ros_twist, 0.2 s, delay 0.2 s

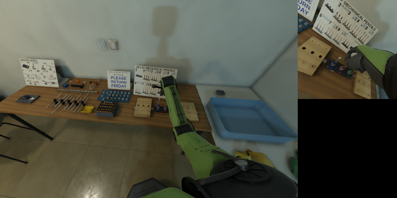R 612 -283 199, -13 5 -99, 88 -45 -14, 0, tips 33 78 95, 29 110 121, 5 40 64, -10 37 59. Base. Head -17 45. Camera 128 -24 737, 67 -20 -71, -29 -96 0

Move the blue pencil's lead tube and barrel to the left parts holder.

twist: {linear: {x: 0.000, y: 0.000, z: 0.000}, angular: {x: 0.00, y: 0.00, z: 0.00}}
gripper: {position: 0.066}
thumb: {thumb_x: -0.034, thumb_y: -0.155, thumb_z: -0.008}
index: {index_x: -0.007, index_y: -0.005, index_z: 0.000}
middle: {middle_x: 0.000, middle_y: 0.004, middle_z: 0.013}
ring: {ring_x: 0.000, ring_y: 0.000, ring_z: 0.008}
cmd_vel: {linear: {x: 0.000, y: 0.000}, angular: {z: 0.00}}
head: {pan: 0.00, tilt: 0.00}
